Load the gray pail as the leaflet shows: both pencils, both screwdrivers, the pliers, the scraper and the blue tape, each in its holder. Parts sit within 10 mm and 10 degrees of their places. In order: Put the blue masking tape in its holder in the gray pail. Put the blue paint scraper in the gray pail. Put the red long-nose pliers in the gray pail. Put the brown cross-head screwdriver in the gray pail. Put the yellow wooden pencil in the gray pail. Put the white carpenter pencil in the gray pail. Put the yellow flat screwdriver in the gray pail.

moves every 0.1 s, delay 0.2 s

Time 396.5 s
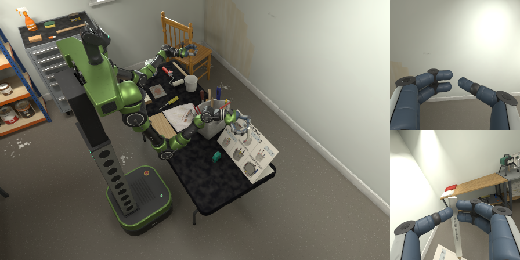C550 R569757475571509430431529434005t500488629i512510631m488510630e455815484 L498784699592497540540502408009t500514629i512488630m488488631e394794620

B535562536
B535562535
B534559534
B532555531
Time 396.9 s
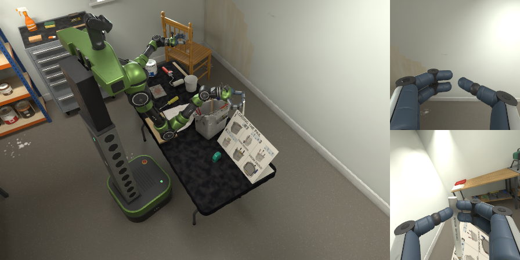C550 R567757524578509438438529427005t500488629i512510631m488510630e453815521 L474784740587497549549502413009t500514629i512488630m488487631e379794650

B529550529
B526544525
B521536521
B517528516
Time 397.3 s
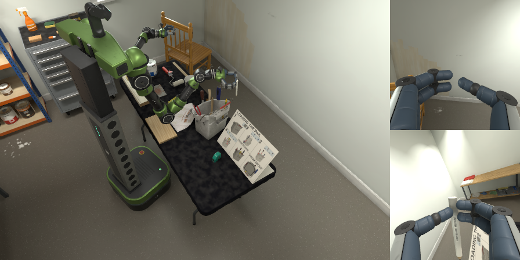C550 R561757564583509444445529422005t500488629i512510631m488510630e448815552 L451784772583497556556501417009t500514629i512488630m488487631e364794674

B511519511
B506510506
hold
hold
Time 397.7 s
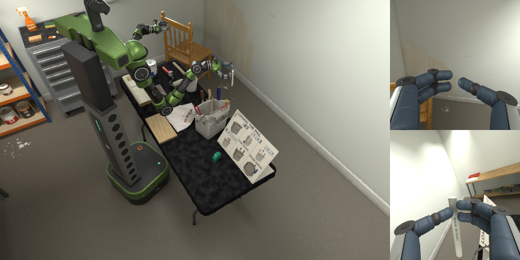C550 R558757581585509447447529420005t500488629i512510631m488510630e446815564 L440785785581497559559501419009t500514629i512488630m488487631e357794684

R501500497
hold
hold
hold
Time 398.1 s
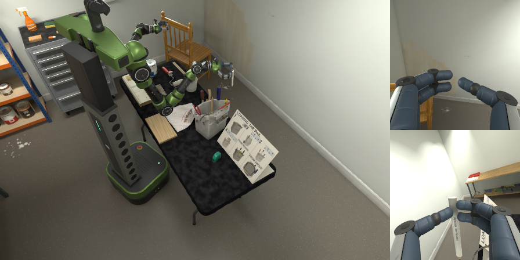C550 R559757579585509447447529420005t500488629i512510631m488510630e446815564 L441784783581496559559502419009t500514629i512488630m488488631e357794684

hold
hold
hold
hold
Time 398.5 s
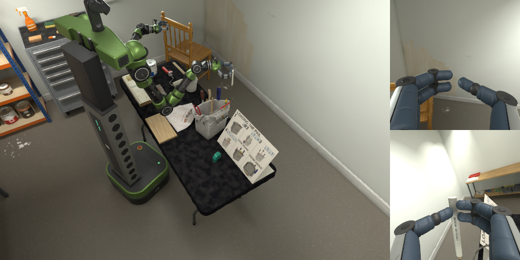C550 R559757580585509447447529420005t500488629i512510631m488510630e446815564 L441784784581496559559502419009t500514629i512488630m488487631e357794684

hold
hold
R495508500504501501500
R490517499507502503500
R480526494509505504500
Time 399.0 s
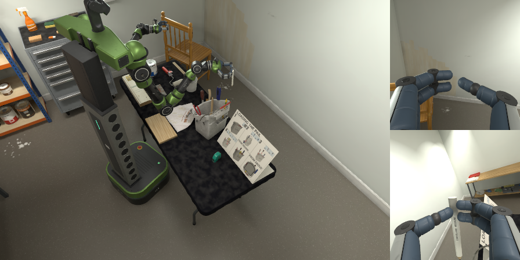C550 R559757580585509447447529420005t500488629i512510631m488510630e446815564 L441784784581497559559502419009t500514629i512488630m488487631e357794684

R472528488507509505500
R463520483501513505500
R459508483493514505500
R456495491486511505500
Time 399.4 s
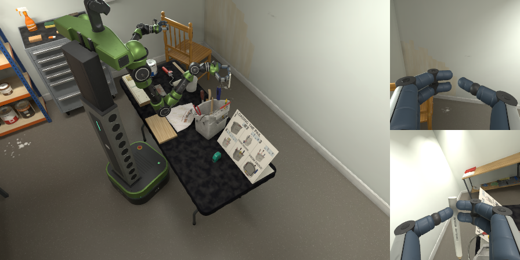C550 R552766578580518443441533427005t500488629i512510631m488511630e439817562 L441784784581496559559502419009t500514629i512488630m488488631e357794684

R460489501482506506500
R475492505481500507500
R493499502482496507500
R511506486486498505500
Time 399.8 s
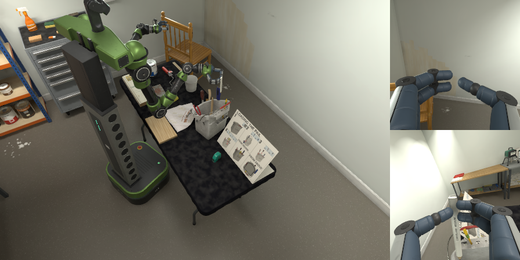C550 R538765575572512432431518430005t500488629i512510631m488511630e433818561 L441784784581496559559502419009t500514629i512488630m488487631e357794684

R520510471489502502500
R521514466493504500500
R516519471495504499500
R510522480
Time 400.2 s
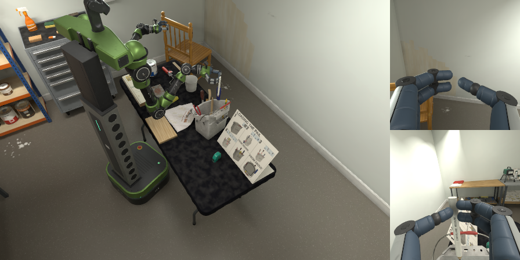C550 R541766570572504431431502428005t500488629i512510631m488510630e432819558 L441784784581496559559502419009t500514629i512488630m488487631e357794684

R506525487
R503524492
R502521495
R501513496
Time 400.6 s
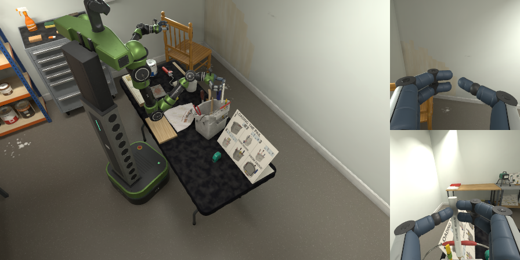C550 R545774564570501429429500430005t500488629i512510631m488510630e428819555 L441784784581496559559502419009t500514629i512488630m488488631e357794684

hold
hold
hold
R499505499
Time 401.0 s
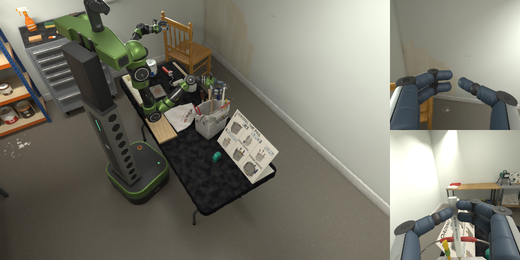C550 R545779563571501429429501429005t500488629i512510631m488510630e427820554 L441784784581497559559502419009t500514629i512488630m488487631e357794684

R499509499
R499512499
R499511499500501500500
R499510499
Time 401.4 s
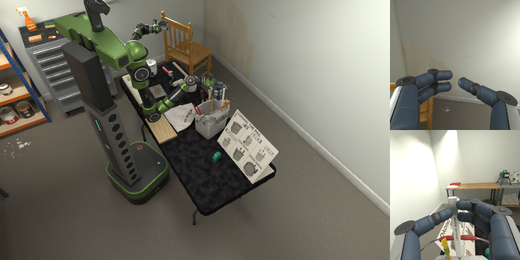C550 R545781563571502429429501429005t500488629i512510631m488510630e425820553 L441784784581496559559502419009t500514629i512488630m488487631e357794684

R500509499
R500508499
R500508499
R499508499
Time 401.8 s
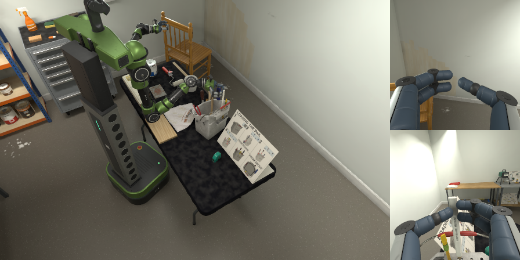C550 R545784563570501428428500430005t500488629i512510631m488510630e424820553 L441784784581497559559502419009t500514629i512488630m488488631e357794684

R499507499
R499505499
hold
hold
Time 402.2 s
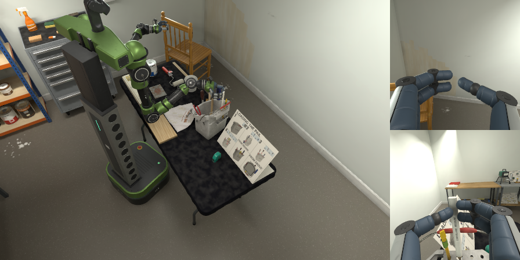C550 R545787563570501429429500430005t500488629i512510631m488510630e423820552 L441784784581496559559502419009t500514629i512488630m488487631e357794684

hold
R500509498
R500518498
R500526498
R499528499
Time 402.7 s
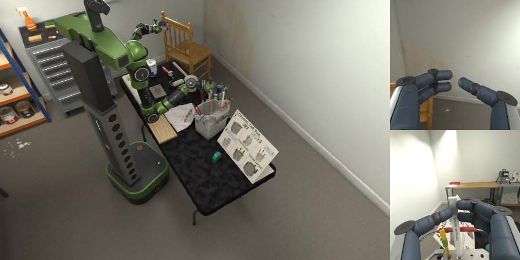C550 R545789563570501429428500430005t500488629i512510631m488510630e422820552 L441784784581497559559502419009t500514629i512488630m488488631e357794684

R499529499500499500500
R500529499
R500529498
R500528498
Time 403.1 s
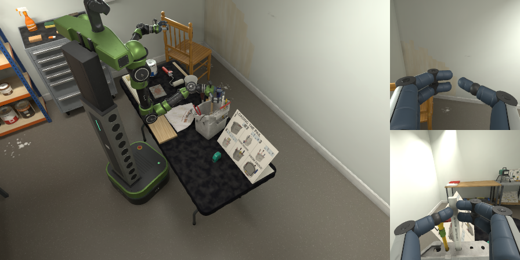C550 R545799563570501429429500430005t500488629i512510631m488510630e419820550 L441784784581497559559502419009t500514629i512488630m488488631e357794684

R500524499
R500520499
R500516499
R499513499
